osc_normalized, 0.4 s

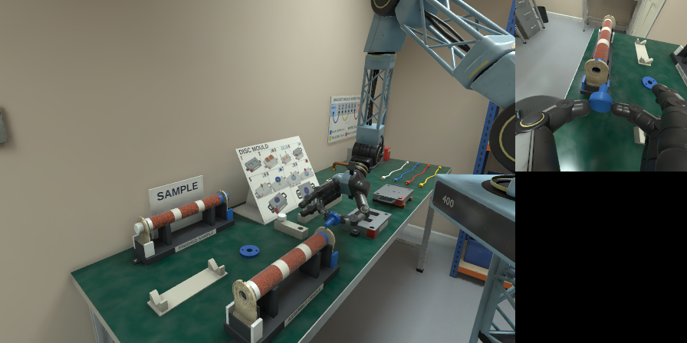R 347 -272 114, 50 65 -57, 83 -56 8, 31, tips 0 -29 159, 30 95 176, 0 26 160, -30 104 173. Base. Camera 542 486 482, 4 -96 -28, -100 -4 0

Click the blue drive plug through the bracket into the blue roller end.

[0.002, 0.138, -0.050, 0.232, -0.041, -0.123, 0.78, 0.000, -0.016, 0.005, 0.000, -0.008, 0.002, 0.000, 0.030, 0.020, 0.000, 0.000, 0.000, 0.000, 0.000, 0.000]
